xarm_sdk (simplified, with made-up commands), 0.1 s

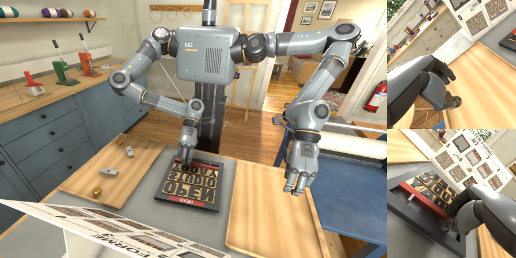R 451 36 43, 26 -5 -96, 96 12 25, 9, tips 17 34 123, 25 59 125, 6 59 124, -13 42 57. L 513 388 113, 0 0 -100, -100 1 0, 39, tips 16 -18 124, 26 -74 125, 6 -75 125, -13 -40 66. Base. Camera 945 201 538, -80 -23 -55, -29 96 2
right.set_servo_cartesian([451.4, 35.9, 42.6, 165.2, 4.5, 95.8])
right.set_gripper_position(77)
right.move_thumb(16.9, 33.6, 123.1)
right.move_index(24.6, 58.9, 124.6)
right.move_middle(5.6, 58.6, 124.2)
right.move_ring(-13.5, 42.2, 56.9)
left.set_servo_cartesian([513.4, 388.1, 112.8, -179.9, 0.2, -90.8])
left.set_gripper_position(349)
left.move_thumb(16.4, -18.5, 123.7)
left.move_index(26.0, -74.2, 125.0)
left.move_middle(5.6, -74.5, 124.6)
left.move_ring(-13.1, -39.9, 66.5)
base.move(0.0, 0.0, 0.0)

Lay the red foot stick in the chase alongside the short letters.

right.set_servo_cartesian([450.3, 36.8, 41.0, 163.8, 4.2, 95.8])
right.set_gripper_position(0)
right.move_thumb(18.7, 49.6, 117.4)
right.move_index(23.6, 49.6, 121.4)
right.move_middle(5.6, 50.7, 120.9)
right.move_ring(-13.3, 41.4, 57.6)
left.set_servo_cartesian([513.3, 388.1, 112.8, -179.9, 0.2, -90.8])
left.set_gripper_position(346)
left.move_thumb(16.5, -18.6, 123.7)
left.move_index(25.7, -73.9, 125.0)
left.move_middle(5.6, -74.3, 124.6)
left.move_ring(-13.3, -39.9, 66.1)
